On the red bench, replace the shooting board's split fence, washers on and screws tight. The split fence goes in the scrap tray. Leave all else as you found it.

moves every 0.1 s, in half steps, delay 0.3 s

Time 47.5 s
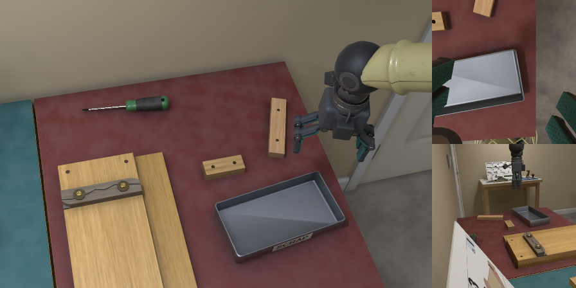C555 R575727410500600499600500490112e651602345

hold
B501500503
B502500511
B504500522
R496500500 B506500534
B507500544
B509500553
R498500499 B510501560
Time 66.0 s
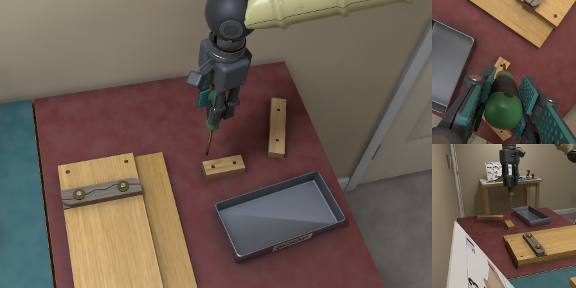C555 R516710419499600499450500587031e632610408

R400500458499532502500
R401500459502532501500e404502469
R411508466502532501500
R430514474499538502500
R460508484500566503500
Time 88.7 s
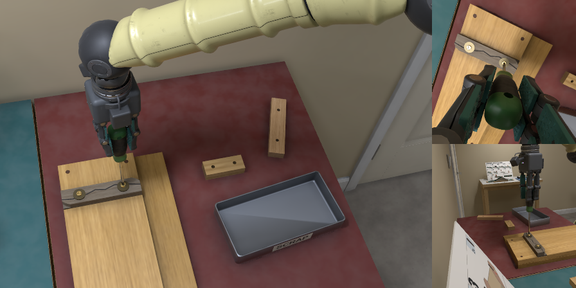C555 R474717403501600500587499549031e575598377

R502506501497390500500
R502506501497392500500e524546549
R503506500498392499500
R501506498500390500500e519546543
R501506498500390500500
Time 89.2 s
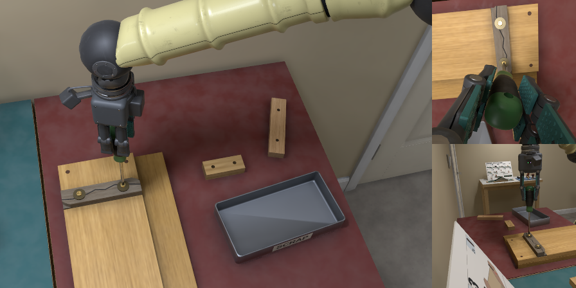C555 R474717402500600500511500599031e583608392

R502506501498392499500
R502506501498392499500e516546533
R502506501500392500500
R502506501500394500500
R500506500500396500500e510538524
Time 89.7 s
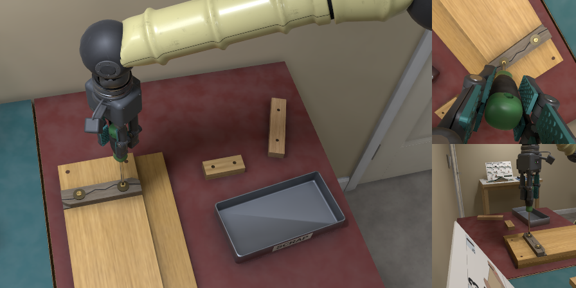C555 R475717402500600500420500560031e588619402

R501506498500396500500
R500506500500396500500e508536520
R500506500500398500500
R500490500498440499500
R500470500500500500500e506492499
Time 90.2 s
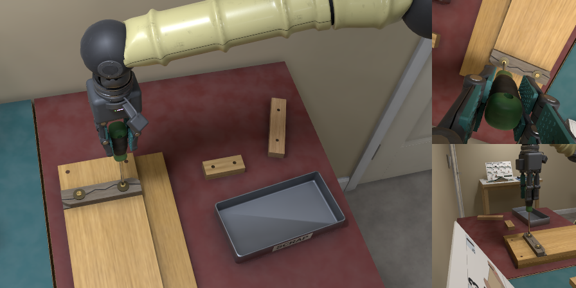C555 R475717402500600500411500455031e591629409

R500466497500550500500e501478491
R501484496500582500500e496470485
R498498499500596500500e493468483
R497498500500600500500
R500498500500600500500e492468480
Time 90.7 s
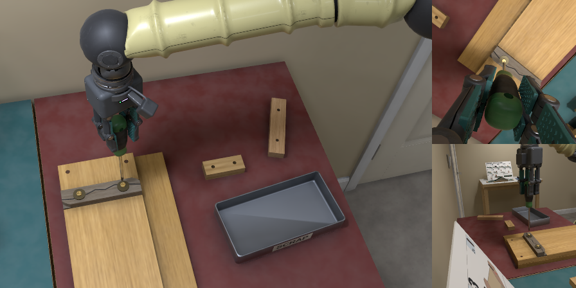C555 R475712402500600500416500446031e593630410

R501496498500600500500
R501500498500600500500
R498498499500600500500e489466475
R498498499500600500500
R500498500500600500500
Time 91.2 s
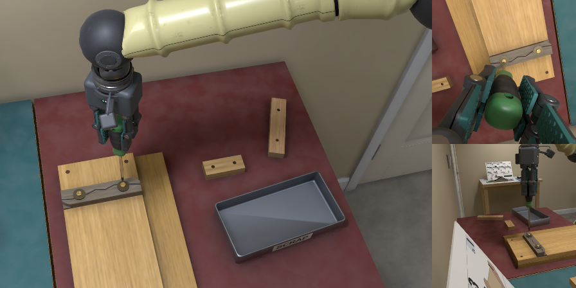C555 R475712403500600500408500538031e591621404

R500498500500598500500e488466469
R500498500500600500500
R499498502500602500500
R498498499500600500500e481464462
R500498497500600500500
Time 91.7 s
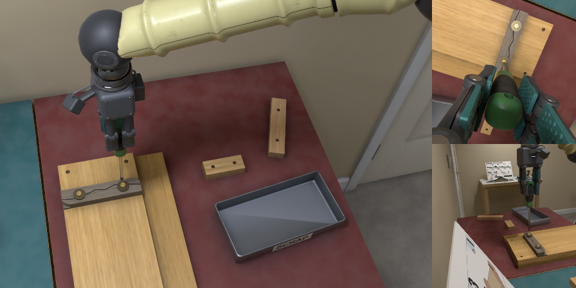C555 R475712402500600500478500598031e587611396

R500498500500598500500
R500498500500570500500e485478470
R500498500500528500500
hold
hold
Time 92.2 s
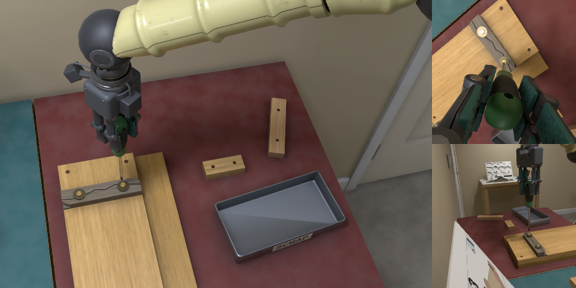C555 R474712403500600500566500575031e581601384

R501512496500508500500
R502522494500516500500
R502526497
R503522500500496500500
R502512501500454500500
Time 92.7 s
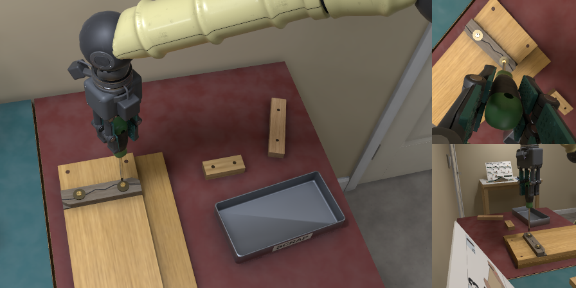C555 R475714402500600500573500568031e580600383

R501506498500412500500e520534544
R500506500500394500500
R500506500498392499500e524546552
R500506500498392499500
R500506500497392500500
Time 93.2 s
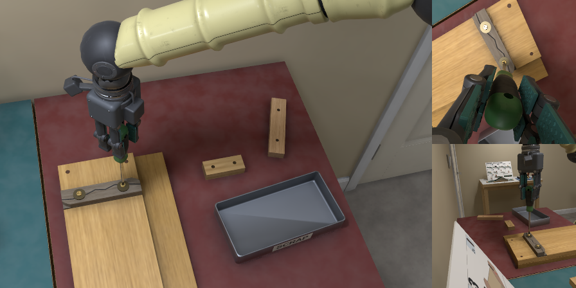C555 R475717402500600501539499592031e581604387

R500506500497390500500e522548545
R501506498499390502500
R500506500497392500500e519548538
R500506500498392499500
R501506498498392499500e514544532
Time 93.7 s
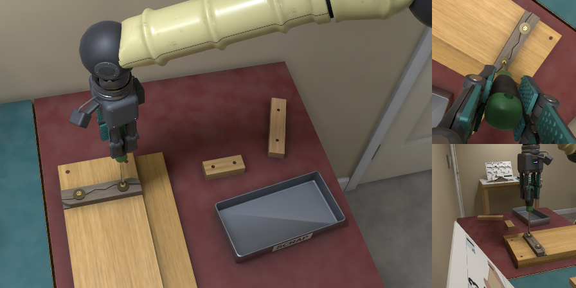C555 R475716402501600501450500586031e586615398

R501506498498394499500
R501506498497396500500e511542525
R501506498498396499500
R501506498498396499500e507540522
R500506500498396499500
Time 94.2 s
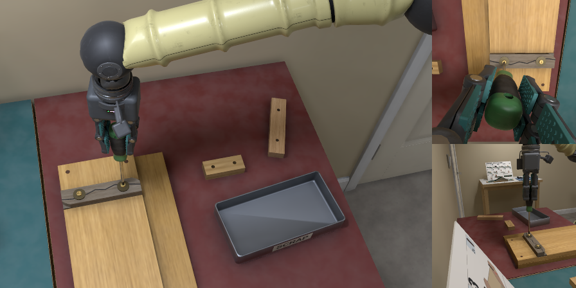C555 R475716402500600501400500493031e590625406

R500506500498396499500e506538519
R501506498498396499500
R500494500498432499500
R500472500498492499500
R501464498497544500500e503478492
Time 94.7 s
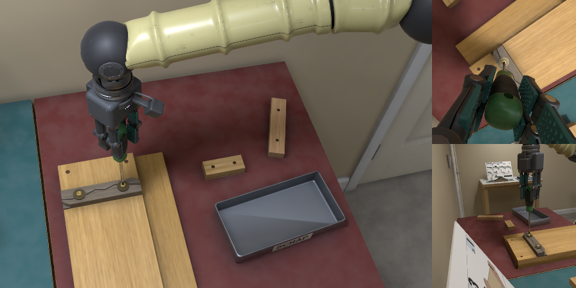C555 R475716402500600501443501418031e592634411

R502478497500580500500e500476490
R500496500500598500500e495474487
R497500500500602500500
R498500499500604500500e493468483
R500496497500602500500
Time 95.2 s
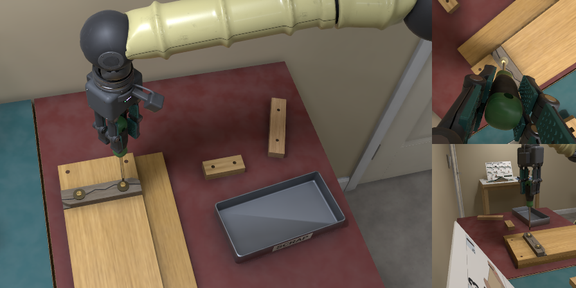C555 R475712402500600500431500427031e593632411

R503498500500604500500e495466479
R500498500500602500500
R500500500500604500500e490466476
R498498499500606500500
R500498500500608500500e488462469
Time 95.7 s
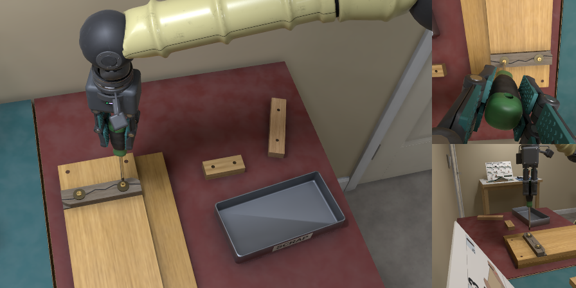C555 R475712402501600500402501518031e591623405

R500498500500606500500
R500498500500608500500e486460465
R500498497500610500500
R501498498500608500500e480460459
R500498500500608500500
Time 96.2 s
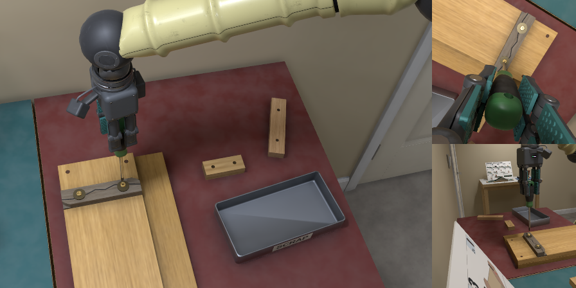C555 R475712402500600499465501594031e588612397

R500498500500608500500e475462453
R498498499500608500500
R500498497500608500500e472464446
R501498498500608500500
R500498500500608500500e467470440
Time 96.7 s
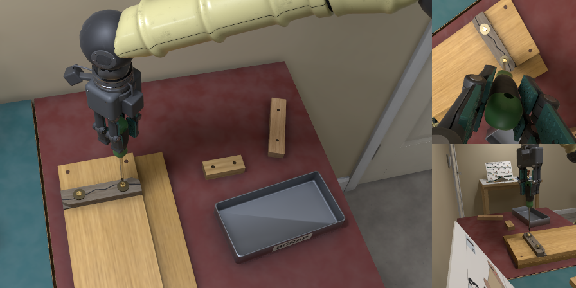C555 R475712402500600499555500583031e582601385

R500498500500608500500
R500498500501594498500e468480445
R500498500501554498500
hold
R502500501
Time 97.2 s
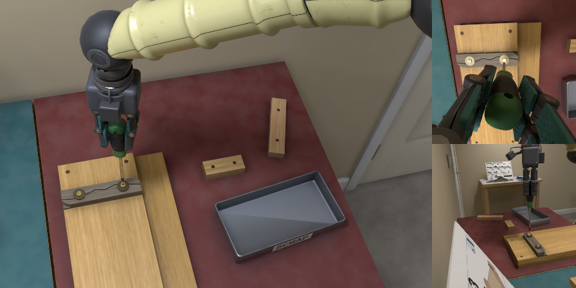C555 R475712402500600499600500494031e573592369

hold
R500502497500504500500
R498512499499518502500
R499524502499526502500
R500526500
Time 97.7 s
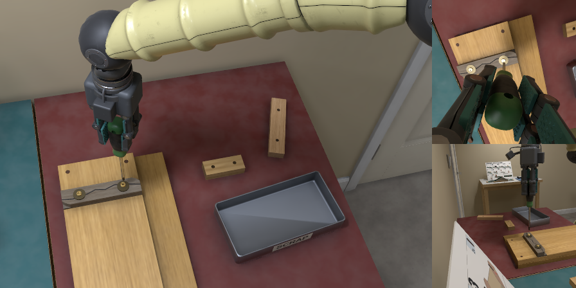C555 R475712402501600500595499470031e571591365

R501520498502490501500
R501510498502446501500
R498506499500408500500e531524559
R499506502498392499500
R500506503497390500500
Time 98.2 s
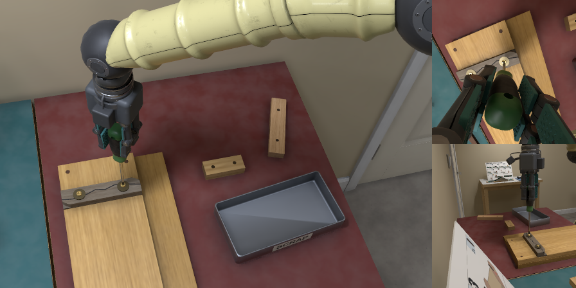C555 R475716402500600501595500468031e569592364

R500506500499390502500e540538571
R501506498499390502500
R500506500497390500500
R500506500497390500500e530544561
R500506500499390502500
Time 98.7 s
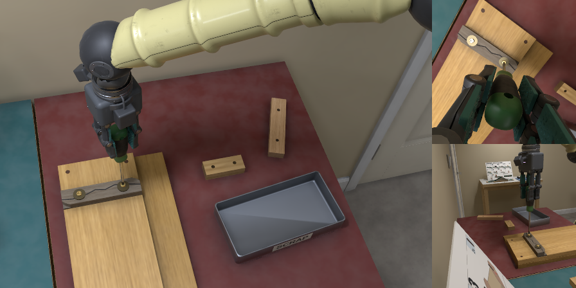C555 R475716402500600501578499563031e577599380

R500506500497388500500e528548554
R500506500497390500500
R500506500499390502500e523548546
R500506500499390502500
R500506500497392500500e518548537
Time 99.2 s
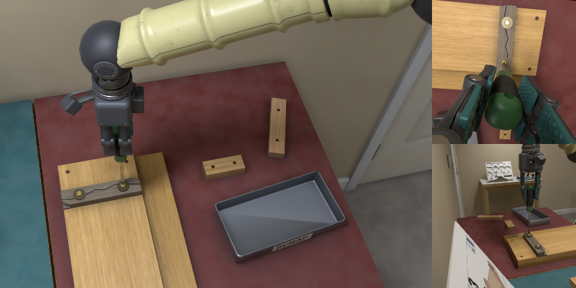C555 R475716402500600501484499599031e584610394

R500506500500392500500
R500506500500392500500e516544533
R500506500500394500500
R500506500497396500500e513542527
R500506500497394500500
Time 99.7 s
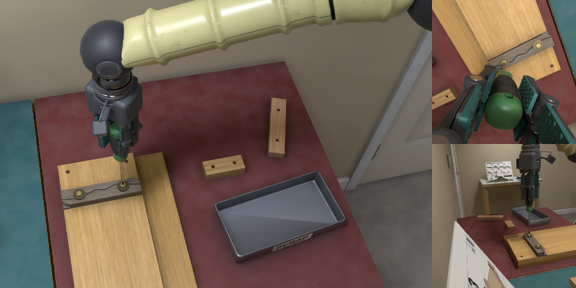C555 R475716402500600501407500537031e589620403

R500504500499402502500e509536521
R500486500499450502500
R500468500499508502500
R500468497499558502500e501474488
R501486496498590499500e494472484
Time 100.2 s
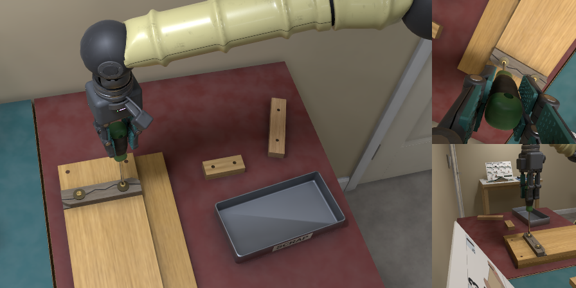C555 R475716402500600501412501452031e591630409

R500498500498600499500e492468480
R499498502500602500500
R500498500500604500500e490464476
R500496497500606500500
R500498500500608500500e487462471
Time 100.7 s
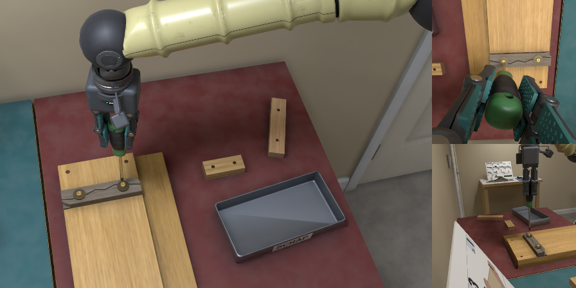C555 R475712402500600499401500515031e592623406

R500498500500608500500
R500498500500610500500e484460464
R500498497500608500500
R498500499500608500500e482462460
R500498500500608500500
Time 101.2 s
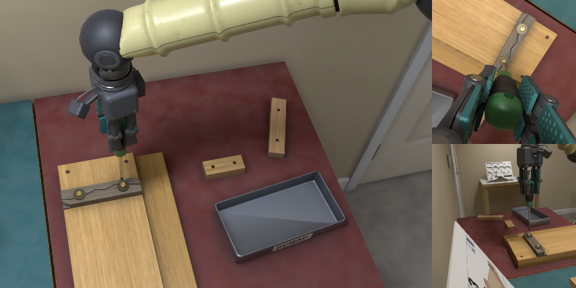C555 R475712402500600500462500593031e588612398

R500498500500608500500
R501496498500606500500e476464451
R500498497499608502500
R500500500499608502500
R500498500500608500500e467468442
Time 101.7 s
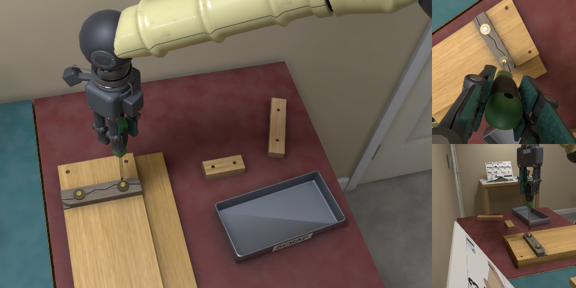C555 R475712402500600500561500579031e582601385

R498498499500608500500
R500498500500608500500
R500498500498608499500e462480436
R501498498500608500500
R500500500500606500500
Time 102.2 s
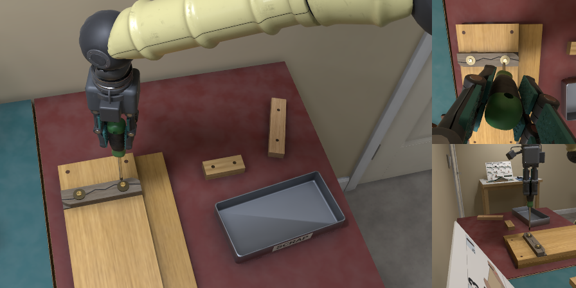C555 R475712402500600500599500486031e574593370

R500498500500576500500e473494456
R498498499500528500500
R502500501500504500500
R502500501500500500500
hold
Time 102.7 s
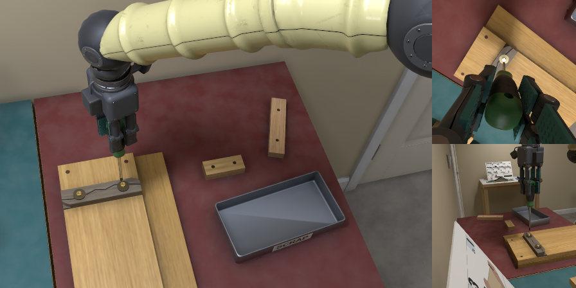C555 R474711402500600500555500416031e564589354

R500506497500506500500
R503520500500514500500
R503526502500512500500
R500524500
R500516500500468500500
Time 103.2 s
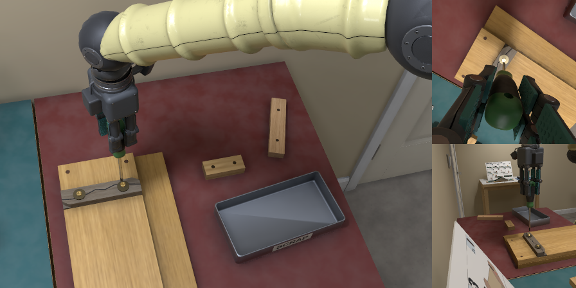C555 R475713402500600500551500414031e564589353

R501506498500422500500e529510553
R502508501500398500500
R500508503498392499500e544520576
R500508503498390499500
R500508500500390500500
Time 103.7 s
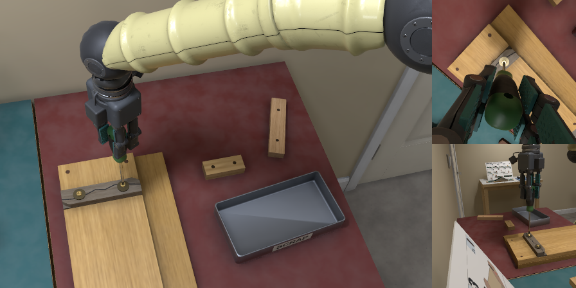C555 R475716402500600501570501429031e564591357

R501508498500390500500e539532570
R500508500498390499500
R502508501496390499500
R502508501497390500500
R501508498498390499500e530544561
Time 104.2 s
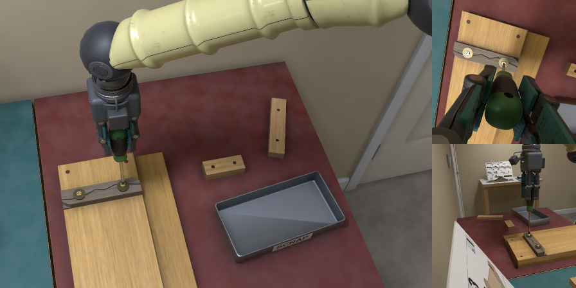C555 R475716402500600502594499535031e575596375

R500508500500388497500e529548560
R502508501498390499500e526548553
R502506501498390499500e524548549
R502506501500390500500
R502506501498392499500
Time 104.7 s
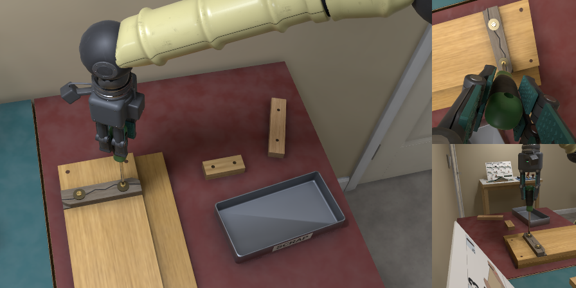C555 R474716402500600501516499599031e583606390

R500506500500390500500e517546539
R500506500500390500500
R500506500500390500500e514546532
R500506500500392500500
R500506500500394500500e510540527
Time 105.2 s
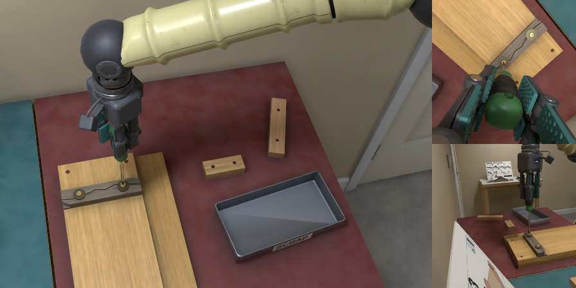C555 R475716402500600501423499564031e588617401

R502506501498394499500
R502506501498394499500e510542524
R502506501500396500500
R502496501500422500500
R500476500500480500500
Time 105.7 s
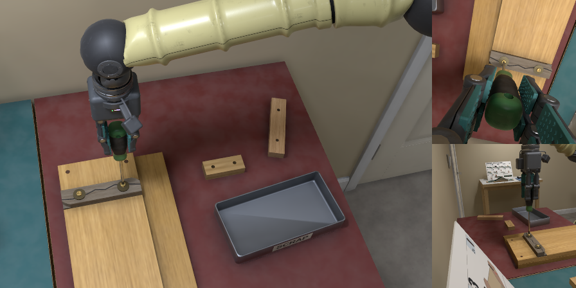C555 R475716402500600501405500469031e591627408

R501466498500534500500e501478491
R501476496500572500500e498472486
R498492499500594500500e493470483
R497500500498600499500e491470481
R500500500500598500500
